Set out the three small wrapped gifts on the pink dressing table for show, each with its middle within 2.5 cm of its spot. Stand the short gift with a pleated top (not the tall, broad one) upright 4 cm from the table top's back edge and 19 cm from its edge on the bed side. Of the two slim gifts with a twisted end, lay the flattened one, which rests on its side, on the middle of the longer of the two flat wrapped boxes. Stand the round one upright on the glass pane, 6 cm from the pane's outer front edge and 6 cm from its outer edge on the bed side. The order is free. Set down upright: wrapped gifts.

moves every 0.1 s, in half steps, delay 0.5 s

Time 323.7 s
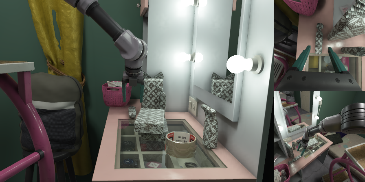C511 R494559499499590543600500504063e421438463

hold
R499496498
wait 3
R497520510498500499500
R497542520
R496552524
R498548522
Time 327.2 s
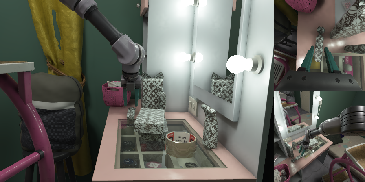C511 R493561495501591542600500498032e420438464

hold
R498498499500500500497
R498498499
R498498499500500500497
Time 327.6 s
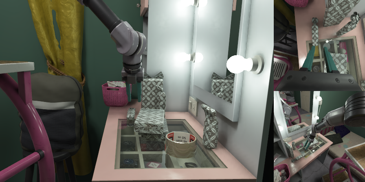C511 R497553479505590542599500488029e422429459

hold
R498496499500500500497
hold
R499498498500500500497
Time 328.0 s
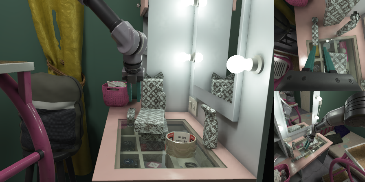C511 R497553479505591542599500488023e422429459

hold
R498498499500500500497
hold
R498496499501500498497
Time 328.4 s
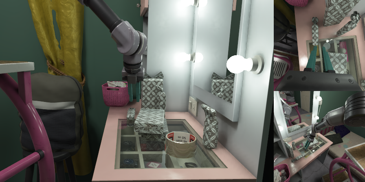C511 R497553479505591542599500488017e423429459

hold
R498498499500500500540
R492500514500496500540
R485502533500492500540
